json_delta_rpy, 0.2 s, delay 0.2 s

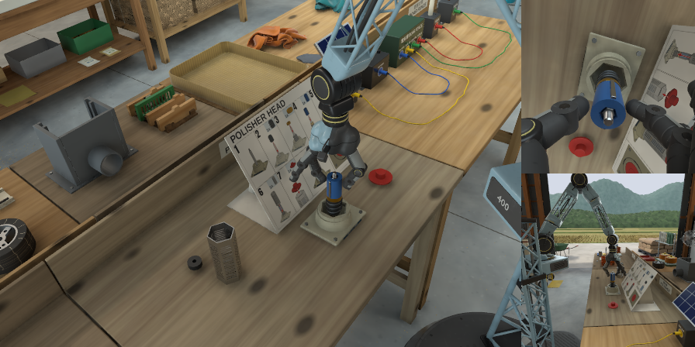R 423 -341 157, 0 0 -100, 78 -62 0, 44, tips 0 -35 175, 30 100 175, 0 32 178, -30 97 175. Base. Camera 698 495 927, -8 -76 -64, -98 18 -9

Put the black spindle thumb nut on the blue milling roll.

{"arm": {"position": {"x": 1.0, "y": 0.2, "z": 2.8}, "grip": 0.36, "index": {"index_x": 0.0, "index_y": 9.8, "index_z": -7.5}, "ring": {"ring_x": 0.0, "ring_y": 10.5, "ring_z": -8.7}}}
